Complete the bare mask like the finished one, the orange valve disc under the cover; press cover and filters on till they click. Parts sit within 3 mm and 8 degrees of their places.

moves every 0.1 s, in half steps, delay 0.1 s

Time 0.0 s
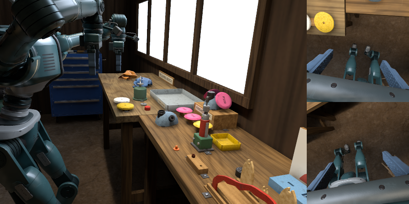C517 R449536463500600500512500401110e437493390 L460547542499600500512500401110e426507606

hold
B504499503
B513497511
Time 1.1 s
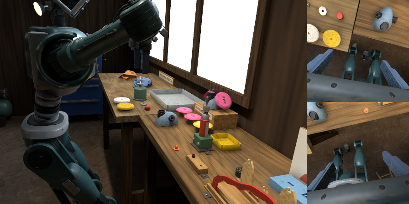C517 R493536482500600500533500406110e492493406 L487547561499600500533500406110e438506616

B550491541
B539493533
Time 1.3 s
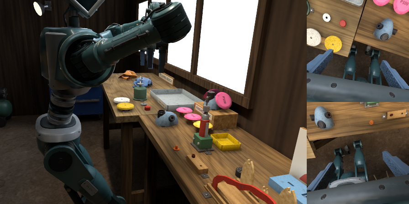C517 R508536491500600500541500409110e518493418 L496547569499600500540500409110e444507621

B527494523
B513497511
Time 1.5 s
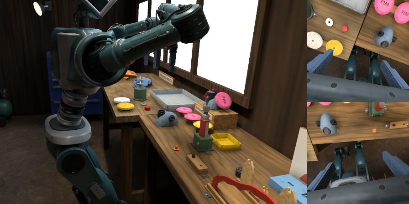C517 R515536496500600500544500410110e527493423 L499547574499600500544500410110e446507623

hold
hold
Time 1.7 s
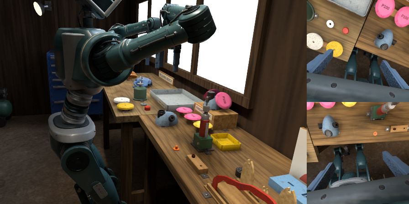C517 R515536496500600500545500410110e529493423 L500547574499600500544500410110e446507624

hold
hold
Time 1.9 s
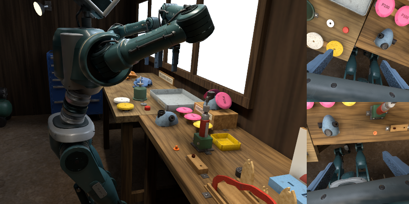C517 R514536496500600500544500410110e528493423 L499547574500600500544500410110e446507624

hold
hold
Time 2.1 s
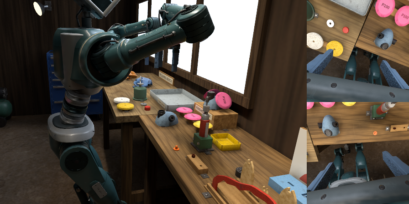C517 R515536496500600500544500410110e528493423 L499547574499600500544500410110e446507623

hold
R503514495500502500460 L513510499500498500491
R507532487500504500460 L527524499500496500500
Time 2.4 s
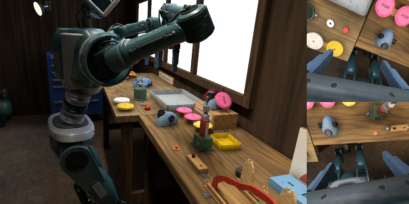C517 R515536496500600500544500410110e528494423 L499547574500600500544500410110e446507623

R513560474500506500460 L548544498500492500500
R519580468500510500460 L565560498500490500500
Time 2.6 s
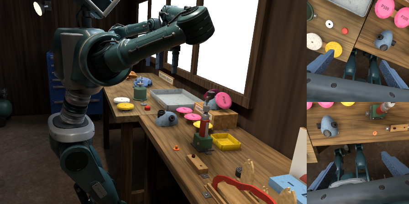C517 R516541494500600500543500410096e529497420 L503550574499600500546500411101e449508622

R520594462500512500460 L577570499500488500500
R521598460500512500460e489550454 L581572498500488498500
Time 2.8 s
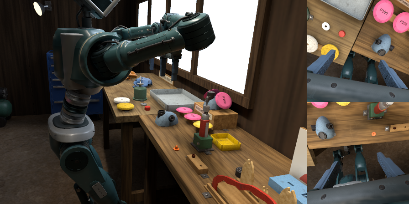C517 R517547492500600500540500408082e529500418 L508555574499600500549500413101e452510621

R521600458500512500460e485548455 L581574498500486498500
R521600458500512500464e482546456 L581574498500486498500
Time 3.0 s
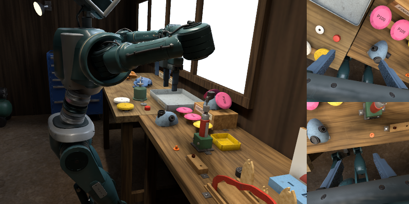C517 R519558488500600500536500407064e528506413 L516563573499600500553500415101e457513618

R521600458500512500500e481548460 L583574498500486498500
R521600460500512500500 L583574498499488498500
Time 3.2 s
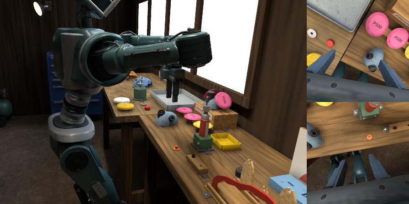C517 R522571482500600500531500405042e525513406 L527572573499600500558501418101e466519612

R521598460500512500500 L583572498499488498500
R521598460498512500500 L581574498500488498500
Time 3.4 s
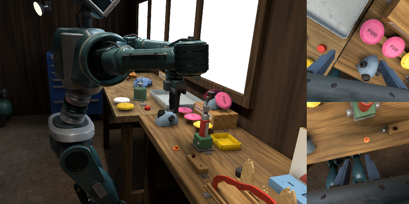C517 R524578479499600500528500404028e524516404 L533578573499600500561500420101e468521610

R520596464499512498500 L569574497500488498500
R514588470500508498500 L550572498500492498500
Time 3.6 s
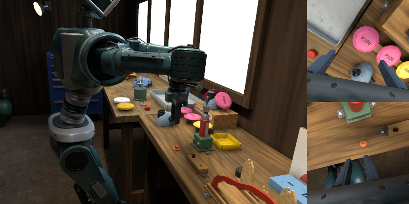C517 R526589475499600500524500403028e522520402 L541586573500600500564500423101e474525604

R508566484 L529558501
R501544494500502500500 L510542501500498498500
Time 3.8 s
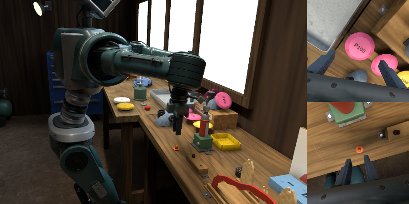C517 R528600471500600500520500402028e521524400 L547595573500600500567500425101e478530597

R500522500 L502522500
R500508502
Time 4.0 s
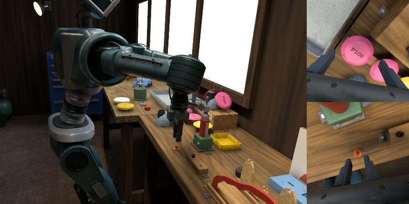C517 R528603471500600500520500402028e521525400 L548598573500600500567500426101e478531597

L500500500
hold
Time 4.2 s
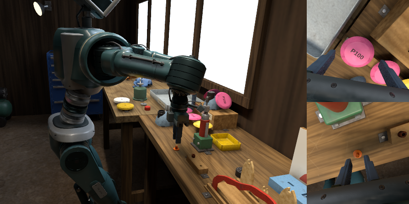C517 R528604471500600500519500402028e521525401 L548599573500600500567500426101e478532597

R500500500 L500502500
R500508500 L500512500
R502518500 L498524500
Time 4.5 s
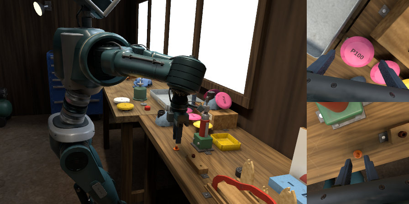C517 R528604471500600500519500402028e521525401 L548599573500600500567500426101e478532597

R502528500 L498536500
R502534500e510504511 L500538500
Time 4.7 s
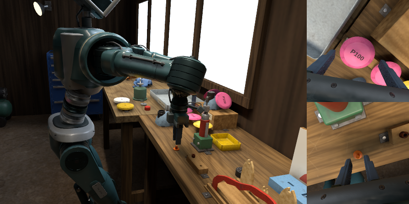C517 R528607471500600500519500402028e522526402 L548602573500600500567500426101e478534597

R500530500 L500534500
R500518500 L500522500
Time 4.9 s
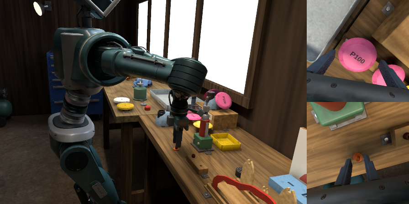C517 R528611471500600500519500402028e523526403 L548607573500600500567500426101e478536596

hold
R500502500
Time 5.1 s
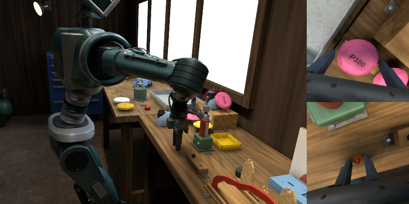C517 R528612471500600500519500402028e523527403 L548608573500600500567500426101e478536596

L500500500
R500500500500500500480 L500500500500500500460
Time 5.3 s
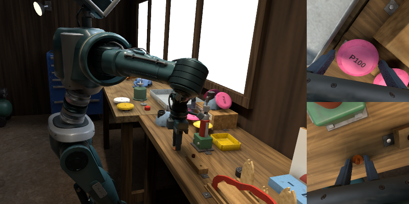C517 R528612471500600500519500402028e523527403 L548609573500600500567500426101e478537596

R500500500 L500500500500500500460
L500500500500500500460
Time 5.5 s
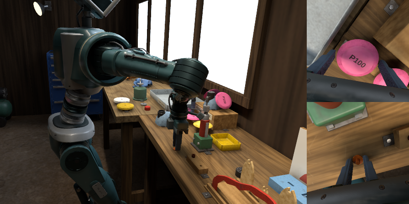C517 R528612471500600500519500402016e523527403 L548609573500600500567500426091e478537596

L500500500500500500460
R500500500500500500497 L500500500500500500490
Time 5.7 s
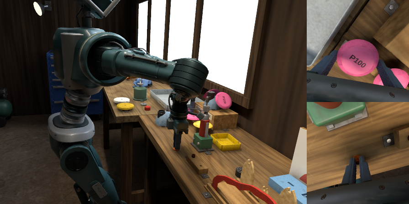C517 R528612471500600500519500402009e523527403 L548609573500600500567500426089e478537596

L500500500500500500490
L500500500500500500490
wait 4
R500486500 L500486500
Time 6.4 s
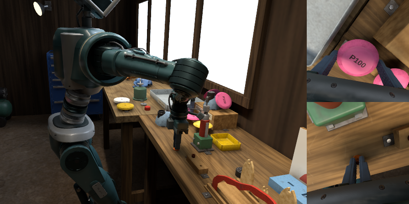C517 R528612471500600500519500402008e523527403 L548609573500600500567500426089e478537596

R499468504 L498470500498500501500
R498446518 L491454502491496502500
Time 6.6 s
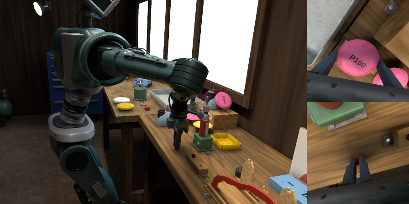C517 R528609471500600500519500402008e523526402 L548606573500600500567500426089e478535596

R493432537500498500500 L483450502485492502500
R486432563 L472454503477488502500
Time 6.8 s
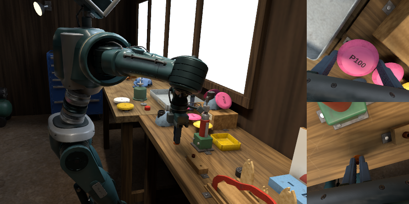C517 R528602475500600500520500402008e524524404 L546600573500600495569497428089e476533599

R483446584500496500500e551470575 L466464504470486505500
R479462600500496500500 L464472505467484506500
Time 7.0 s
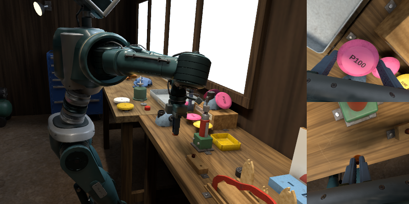C517 R526597481500600500520500402008e526523406 L543597573499599488572492431089e475533602

R478476604500496500500 L466478506467482506500
R477482606500496500500 L464480503468482504500
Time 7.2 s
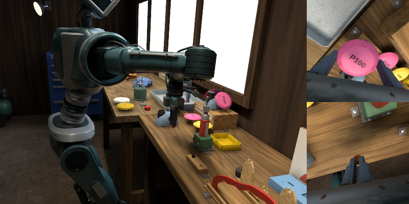C517 R524593494500600500522500403008e535519423 L539594574498596473577484438089e469534609

R478484604502496500500 L466482504468484504500
R477482606502496500500e523490611 L466484504466484504500
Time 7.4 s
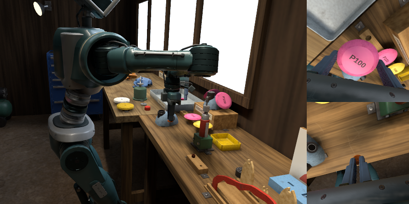C517 R522592502500600499523499403008e537519428 L536592574499594465580480444089e466535611

R477484606500496500500e515486613 L466484504466484504500
R477482608500494500500 L466484504467484506500
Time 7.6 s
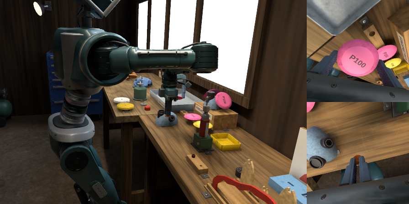C517 R520590513500600500525500403008e540518440 L533591574500589454584475451089e461537615

R478484604 L466482504467484506500
R479488598502496500500 L468482504468484504500e450512527
